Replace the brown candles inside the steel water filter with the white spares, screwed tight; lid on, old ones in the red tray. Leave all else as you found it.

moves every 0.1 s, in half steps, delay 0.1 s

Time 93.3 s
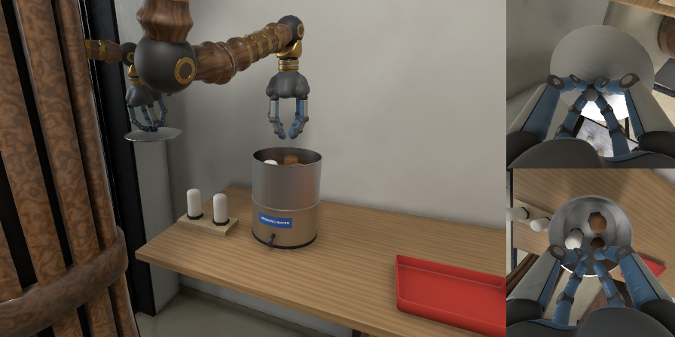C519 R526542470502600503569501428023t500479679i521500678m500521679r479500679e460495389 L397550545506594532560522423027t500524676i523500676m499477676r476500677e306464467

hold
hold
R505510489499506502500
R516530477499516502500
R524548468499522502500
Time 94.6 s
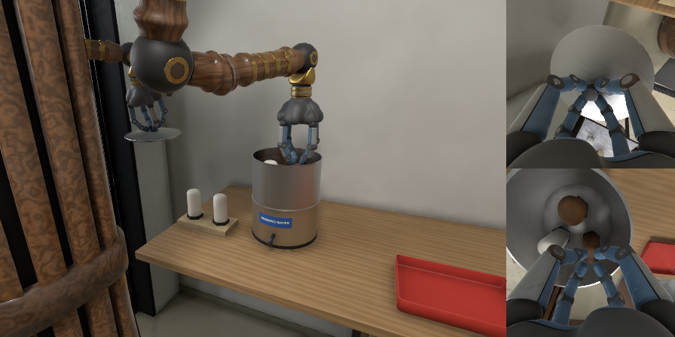C519 R534560460500600500548499412023t500479679i521500678m500521679r479500679e458495388 L396550545506595532560522423027t500524676i523500676m500477676r476500676e306464467

hold
hold
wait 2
R504522498502500501500
R506542499502492501500
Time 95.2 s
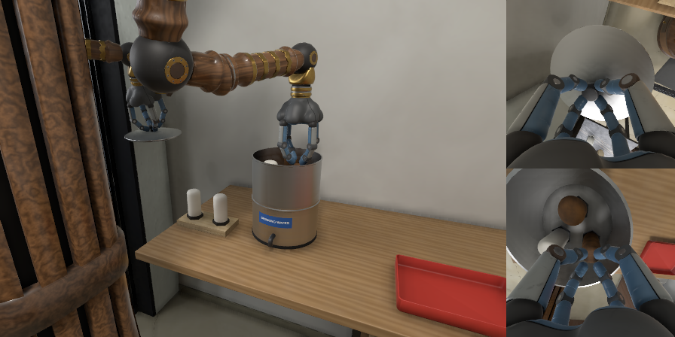C519 R534562460500600500548500412023t500479679i521500678m500521679r479500679e458495388 L396550545506594532560522423027t500524676i523500676m500477676r476500676e306464467

R504532498502454501500
R501528498502414501500i499500501r501501500
R503528499501396503500m503499500
R503526499501392503500r503505499
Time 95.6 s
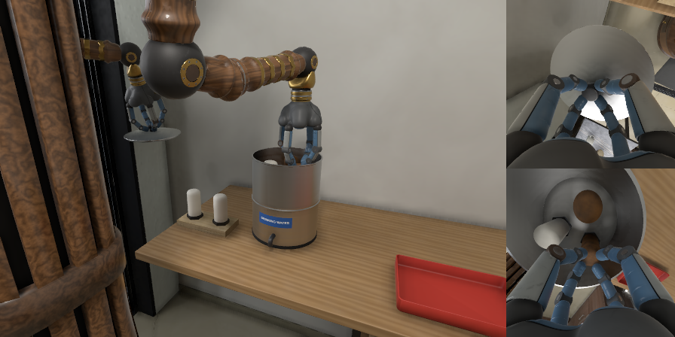C519 R534563460501600500581499441026t500478679i523506678m496524680r476496680e466497382 L396550544506594532560522423027t500524676i523500676m500477676r476500676e306464467

R501524498501394503500m506496499
R501524498501398503500i496493500m506495498r506507499
R501524498501402503500i496493500r507508499
R501524498500404500500t500502499i495492499m504494498r507508498
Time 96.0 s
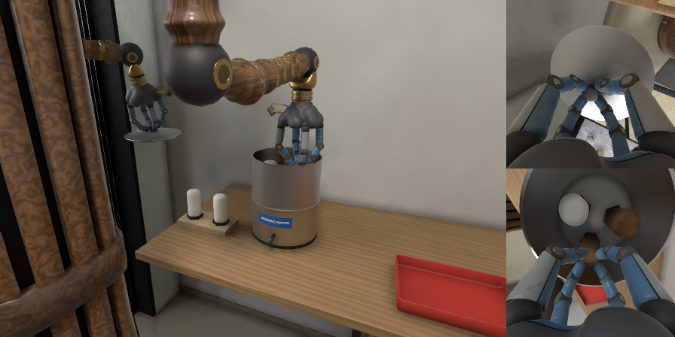C519 R534563460500600501597500525027t500477679i524503680m500524680r475496680e478499373 L396550545506594532560522423027t500524676i523500676m500477676r476500676e306464468

R501524498500404500500r508509498
R501524498500406500500i494492499m502494498r508510498
R498522499500406500500t500503499i493493498m501494497r509510497
R498522499498406499500i492493498m499494497r509510497
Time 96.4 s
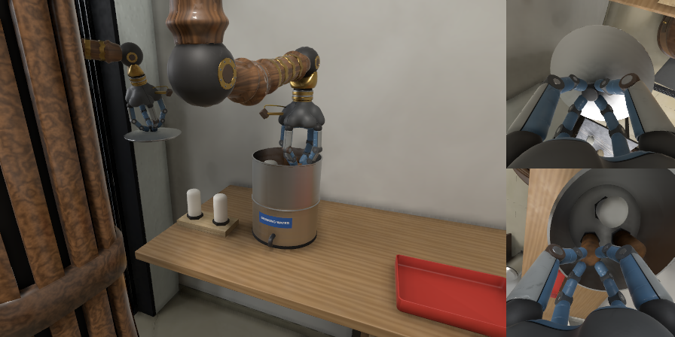C519 R534563460500600501556499583026t500477679i525500680m504523680r476498680e479500372 L396550545506594532560522423027t500524676i523500676m500477676r476500676e306464468

R498522499498406499500t500504499i491494497m498494497r509509496
R499522497500406500500t500504498m497494497 Li464497475m502535476r537500473
R499522497500406500500i490497496m496494497r510508495
R499522497498406499500t500504498i489497496m495493497r511507495
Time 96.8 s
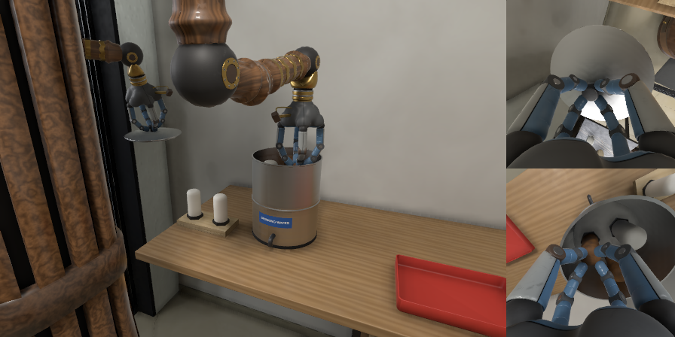C519 R534563461499600501497499600025t500478679i525498680m505522679r476501680e480500372 L396550545506594532560522423027t500524676i523500676m499477676r476500676e306464468

R499520497499406497500
R499520497501420498500t500505498i488498495m494493497r512507494
R501520498500458500500m493492497
Ri487499495m492492497
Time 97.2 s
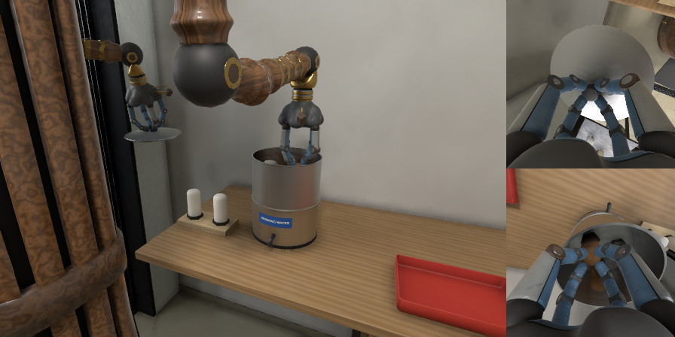C519 R534563461499600500439499579025t500478679i525498680m504523679r476501680e481500371 L396550545506594532560522423027t500524676i523500676m499477676r476500676e306464468

R501520498501498498500i486499494r513506493
Rt500505498m491492496
Ri485499493m490491496r514506493
R502514497i485500493m490491496
R502498497t500506498i484500493m491491496r515506492
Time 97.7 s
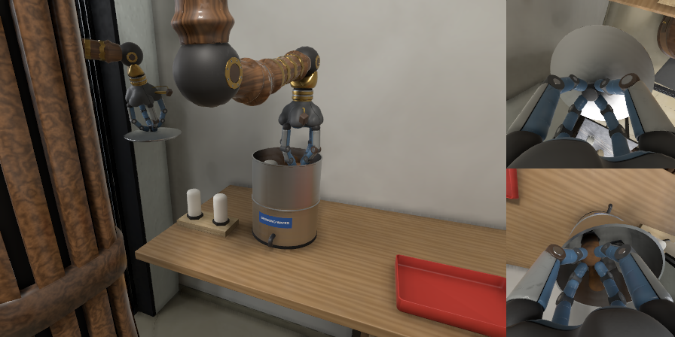C519 R534563460499600500437499578025t500478679i524498680m502523679r476501680e481500371 L396550545506594532560522423027t500524676i523500676m499477676r476500676e306464468

R502488497500516500500i484500492m491491496r515505492
R501490496500552500500r512502494e492498504
R501496496499582497500t500498501i492501496m501501501r501499500
R498498496498596499500t500496502i507501504m503503502r495497503
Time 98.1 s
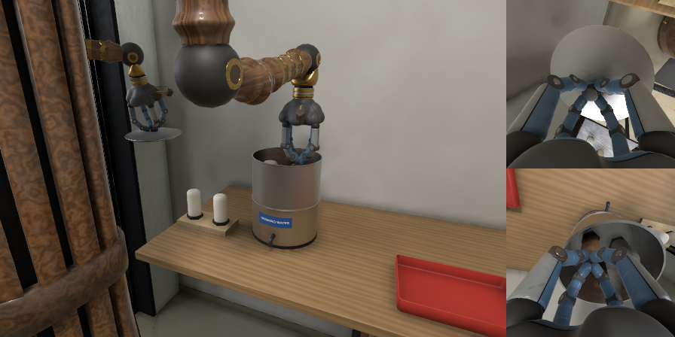C519 R534561461499600500451499587013t500484677i511499674m495517677r486504675e480500372 L397550545506595532560522423027t500524676i523500676m499477676r476500676e306464467

R498498496500594500500t500496501i510501505m504504501r493496503
R502500497500592500500i510501505m503503501r494497503
R502500497500592500500
R502500497500592500500i503500501
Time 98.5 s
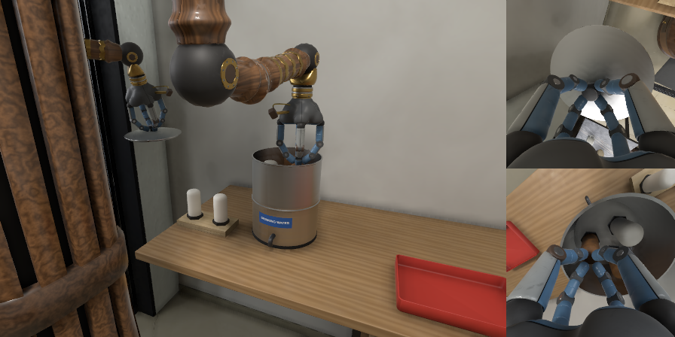C519 R534561460500600500523500597021t500479679i518500678m499520678r480501678e480500372 L396550545506594532560522423027t500524676i523500676m499477676r476500676e306464467

R501500496502592501500e495500504
R501500496500592500500
R501500496500592500500
R499500497500592500500e497498505
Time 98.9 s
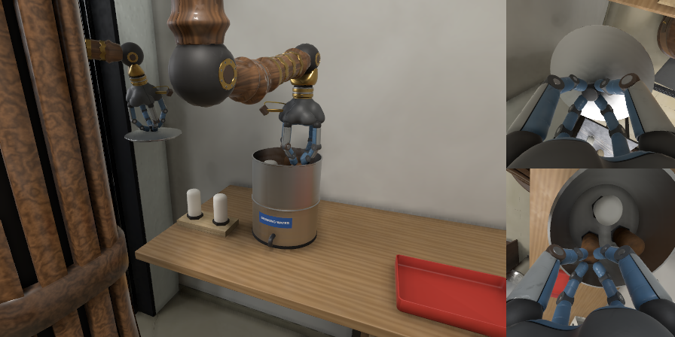C519 R534561460500600500586500551022t500479678i521500679m499521679r479500679e479499372 L397550545506595532560522423027t500524676i523500676m499477676r476500676e306464467

R501500496500594500500
R501500496500596500500
R499500497500596500500
R502500497500596500500e488500511
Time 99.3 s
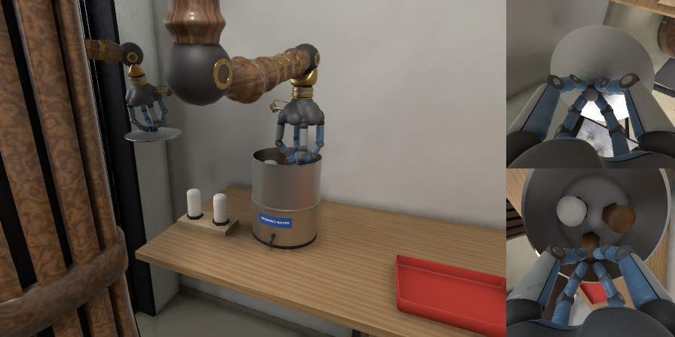C519 R534561460499600500598500480022t500479678i521500679m499521679r479500679e477499374 L396550545506595532560522423027t500524676i523500676m499477676r476500676e306464467

R501500496500598500500
R499500497500602500500
R499504497501584498500
R499516497501542498500
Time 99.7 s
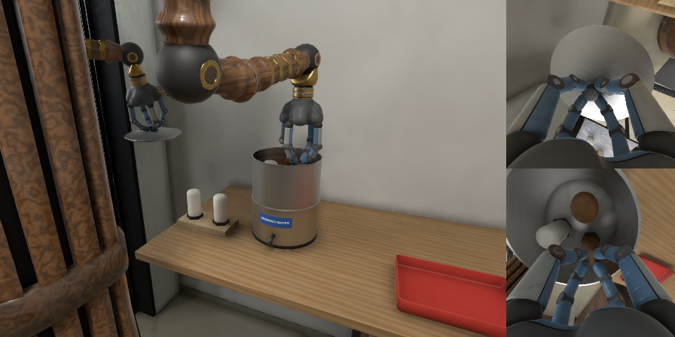C519 R534561461499600500557501418022t500479678i521500679m499521679r479500679e467498381 L397550545506594532560523423027t500524676i523500676m499477676r476500676e306464467

R499520494501488498500
R501518496501434498500
R502516497500404500500m500501501
R503514499499398502500i499499500m501501501
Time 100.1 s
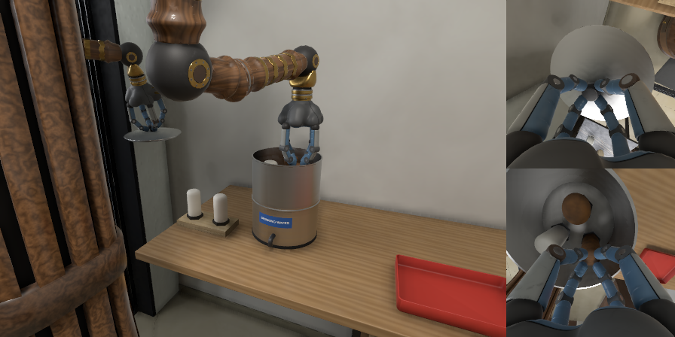C519 R534562460501600500573500431022t500479678i522501679m499521678r479498679e473499376 L396550545506594532560522423027t500524676i523500676m499477676r476500676e306464467

R501514498501398503500
R501514498502400501500t500499501r500503501
R499514497502400501500
R499514497500402500500r500504501
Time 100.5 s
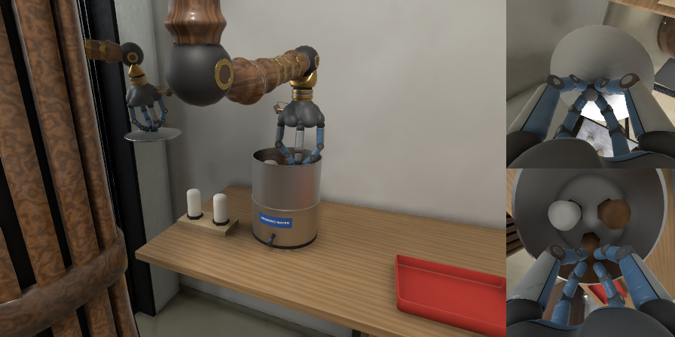C519 R534562460500600500600500491023t500479679i522501679m500521679r478498678e477499373 L397550545506594532560523423027t500524676i523500676m499477676r476500676e306464468

R501514498500404500500i499498500r500504501
R501514498502404501500r500504501
R501514498502404501500r500505501
R501514498500404500500
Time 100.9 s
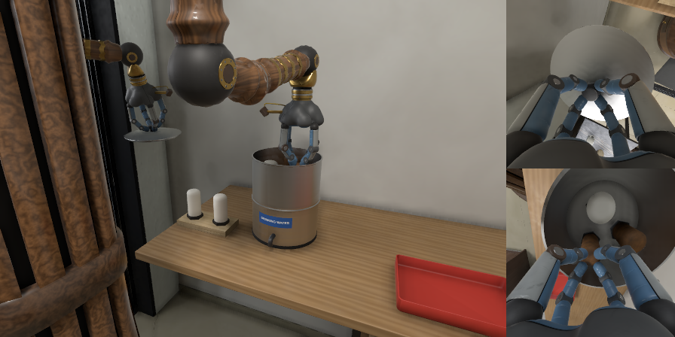C519 R534562460500600501574500567023t500479679i522500679m500522679r479498678e479500372 L396550545506594532560522423027t500524676i523500676m499477676r476500676e306464468

R499514497500404500500
R499514497500404500500r500505501
R501514498500404500500
R502514497500404500500i498498500
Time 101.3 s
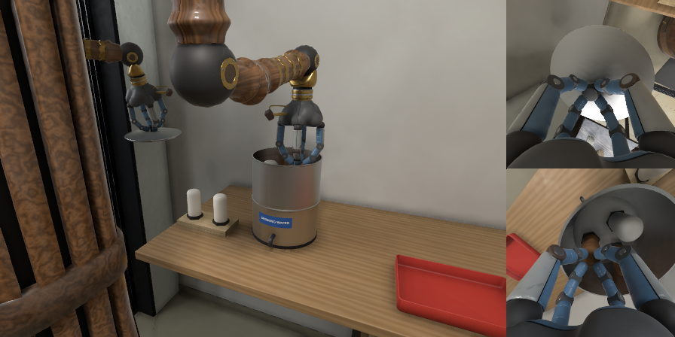C519 R534562460500600501520499598023t500479679i522501679m500522679r478499679e480500372 L396550545506594532560522423027t500524676i523500676m499477676r476500676e306464468

R502514497500406500500r501505500
R501514498500406500500
R501514498500404500500
R501514498500404500500m500499499
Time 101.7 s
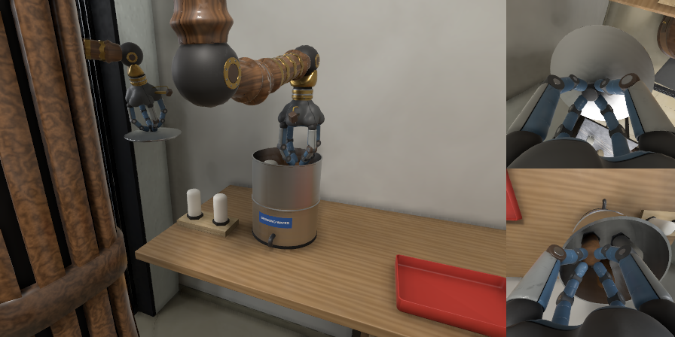C519 R534562460499600500443499582023t500479679i522501679m500522679r478500680e481500371 L396550545506594532560522423027t500524676i523500676m499477676r476500676e306464468

R501514496501404498500i497497500r502504499 Li465496475m503535476
R501514496501404498500
R501514498500404500500t500499500i497496501
R501514498500404500500m500498500r503503499
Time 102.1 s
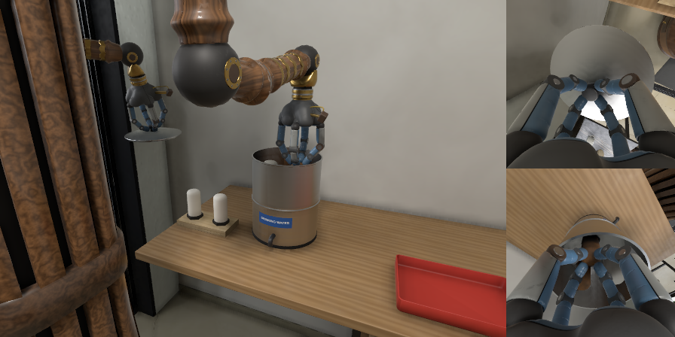C519 R534562460500600500405500533024t500479679i521501679m500523679r477501680e481500371 L396550545506594532560522423027t500524676i523500676m499477676r476500676e306464468

R501514498503404499500m500497500
R501514498503406499500
R500514500503406499500t500501500m500497499r505502498
R500516500502420501500i499496500
